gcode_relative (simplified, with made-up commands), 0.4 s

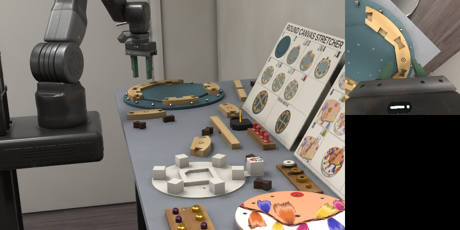R 335 370 68, 0 0 -100, -71 71 0, 53. Base. Camera 161 -1666 488, 13 95 -27, 99 -15 -5

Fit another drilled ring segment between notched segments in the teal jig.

G91 G1 X-4.8 Y-66.9 Z11.7 A0.1 B-0.1 C-9.5 S56.0
